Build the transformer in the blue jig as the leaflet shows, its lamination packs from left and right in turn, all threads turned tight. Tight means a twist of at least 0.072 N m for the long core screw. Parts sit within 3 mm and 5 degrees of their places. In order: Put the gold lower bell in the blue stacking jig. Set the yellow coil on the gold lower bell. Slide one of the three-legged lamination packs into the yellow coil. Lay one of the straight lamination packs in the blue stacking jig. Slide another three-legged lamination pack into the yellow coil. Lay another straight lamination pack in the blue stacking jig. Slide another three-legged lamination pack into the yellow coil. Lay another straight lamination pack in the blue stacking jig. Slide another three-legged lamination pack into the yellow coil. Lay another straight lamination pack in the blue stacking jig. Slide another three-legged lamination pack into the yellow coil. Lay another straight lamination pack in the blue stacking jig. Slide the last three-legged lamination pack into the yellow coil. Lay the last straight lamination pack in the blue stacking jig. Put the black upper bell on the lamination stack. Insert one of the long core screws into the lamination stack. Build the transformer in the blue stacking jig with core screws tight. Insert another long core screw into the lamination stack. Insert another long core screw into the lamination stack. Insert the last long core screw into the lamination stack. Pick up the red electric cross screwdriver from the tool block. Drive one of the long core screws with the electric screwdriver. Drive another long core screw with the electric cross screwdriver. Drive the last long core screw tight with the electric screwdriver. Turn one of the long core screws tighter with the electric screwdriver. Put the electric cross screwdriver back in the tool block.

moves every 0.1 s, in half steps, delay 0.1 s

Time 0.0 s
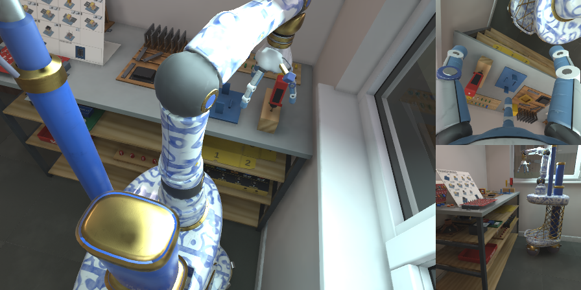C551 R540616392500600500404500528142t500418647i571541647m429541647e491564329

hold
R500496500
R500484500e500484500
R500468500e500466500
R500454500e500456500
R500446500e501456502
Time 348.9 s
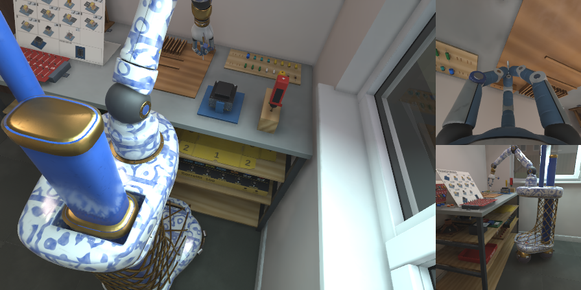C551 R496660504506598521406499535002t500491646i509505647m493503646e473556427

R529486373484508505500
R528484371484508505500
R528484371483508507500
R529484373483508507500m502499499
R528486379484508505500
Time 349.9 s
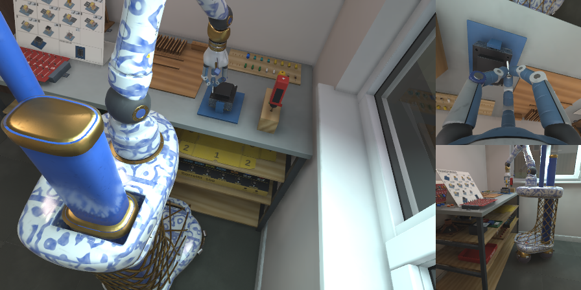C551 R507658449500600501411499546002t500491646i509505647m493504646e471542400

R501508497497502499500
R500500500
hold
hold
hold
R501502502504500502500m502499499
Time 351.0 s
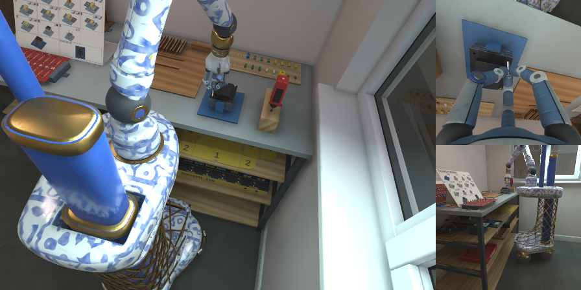C551 R508661449495600505412493546001t500492646i508505646m493503646e475543400

hold
R500500500
hold
R500502500
hold
hold
R500500500
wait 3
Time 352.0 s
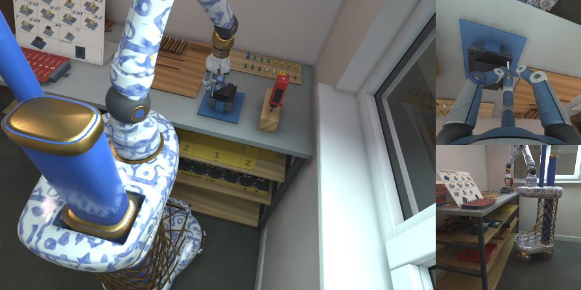C551 R508661449494600505412492546001t500492646i508505646m493503646e475543400

R501500497
R502502496
hold
R500502500
R498502501
R498504501
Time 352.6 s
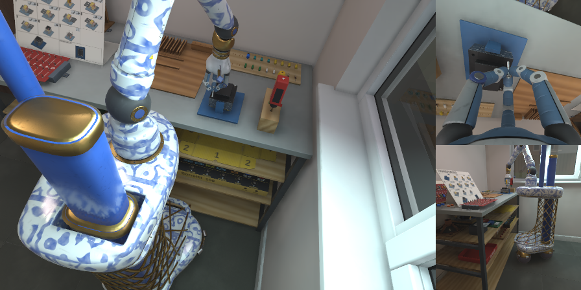C551 R508662449494600505412492546001t500492646i508505646m493503646e475543400

hold
R500504500
R502504499i498497499m502500499
R500504500
R500502500
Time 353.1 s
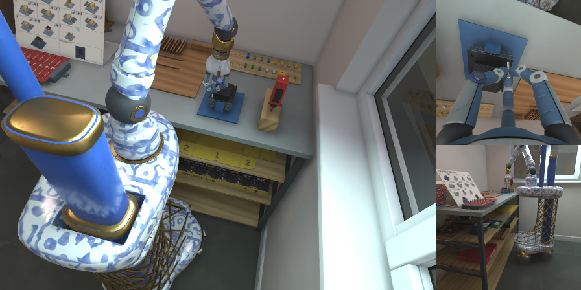C551 R508663449494600505412492546001t500492646i509505647m494504646e476543401

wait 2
R500500500
R498504501
R498508501499500498500
R498510501
R500510500499500496500
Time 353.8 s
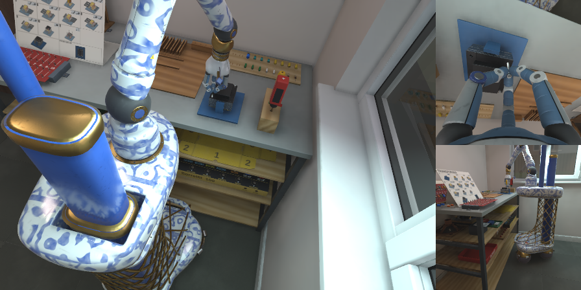C551 R508664449494600504412493546001t500492646i509505647m494504646e476544401

R500510500
R497510499498500497500
R498510501
R498510501
R500510500
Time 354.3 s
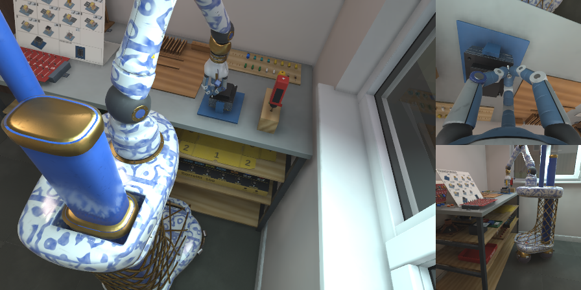C551 R508667449497600503412496546001t500492646i509505647m494504646e477545403

R500510500m502498498
R500510500
R500508500
hold
hold
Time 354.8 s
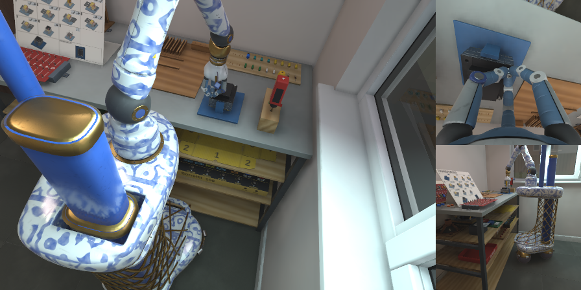C551 R508669449497600503412496546001t500492646i509505647m494503645e478545405

R500500500
hold
Rt500501499i498499499m501499500
Rt500499500i499500500m500500501
Ri501500500m499501500
Rt500499500i502501500m499501499
Rt500498500i503501500m498501499
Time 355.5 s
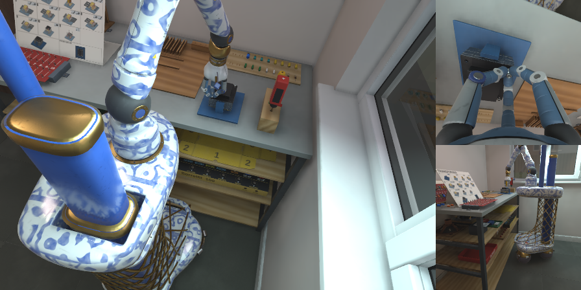C551 R508669449497600503412496546003t500490646i509505647m493504646e478545405

Rt500497500i503501500m497502500
Rt500493500i505503500m494503501
Rm494503501
Rm495503501
hold
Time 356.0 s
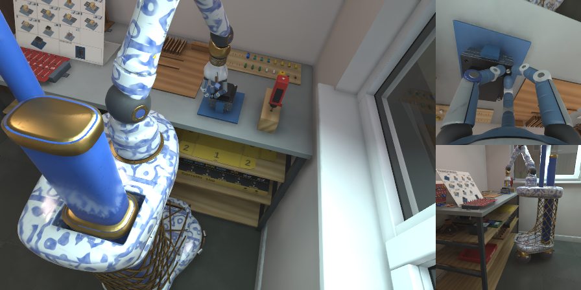C551 R508669449497600503412496546016t500483646i514508647m487507646e478545405

hold
hold
R500484500
R501470497
R502468489499500498500
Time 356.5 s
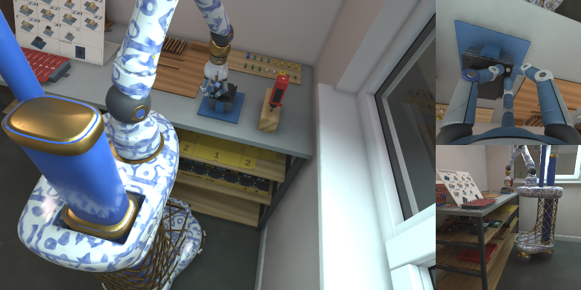C551 R508666449497600503412496546019t500483646i515509647m485508646e476544403

R507476478497502499500
R515490457491506501500
R519500435487508502500
R523508415484510501500
R528508405481510500500
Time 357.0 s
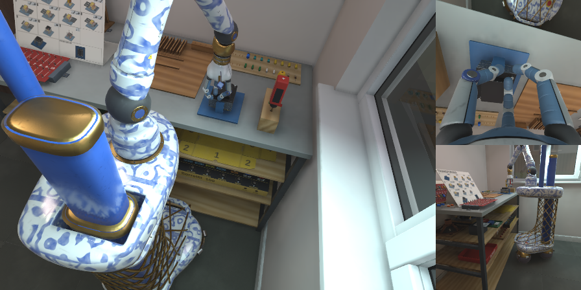C551 R511664438497600497414499550019t500483646i515509647m485508646e475543400

R530508401481510500500
R530508401480510499500
R528508400478512500500
R528508400478512500500
R530508401479512502500
